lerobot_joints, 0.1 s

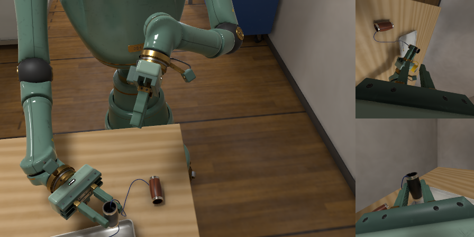R joints 33 13 -9 58 119 -44 93, 668 -182 104, 78 62 -5, 62 -78 6, 30. L joints 49 5 -52 102 42 -86 153, 537 -83 223, 66 -49 -57, 56 -18 81, 26. Torso joints 392. Camera 991 -144 713, -65 22 -73, 31 95 1
{"right_j1.pos": 33.1, "right_j2.pos": 12.8, "right_j3.pos": -8.9, "right_j4.pos": 57.6, "right_j5.pos": 118.8, "right_j6.pos": -44.0, "right_j7.pos": 93.3, "right_grip.pos": 27, "left_j1.pos": 48.9, "left_j2.pos": 5.2, "left_j3.pos": -52.3, "left_j4.pos": 102.2, "left_j5.pos": 42.2, "left_j6.pos": -85.6, "left_j7.pos": 153.4, "left_grip.pos": 24, "t1.pos": 392.3}

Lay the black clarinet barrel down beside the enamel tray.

{"right_j1.pos": 33.7, "right_j2.pos": 19.3, "right_j3.pos": -18.7, "right_j4.pos": 64.7, "right_j5.pos": 105.4, "right_j6.pos": -37.5, "right_j7.pos": 104.4, "right_grip.pos": 24, "left_j1.pos": 47.2, "left_j2.pos": 5.5, "left_j3.pos": -49.8, "left_j4.pos": 107.4, "left_j5.pos": 44.4, "left_j6.pos": -91.7, "left_j7.pos": 154.6, "left_grip.pos": 24, "t1.pos": 393.4}
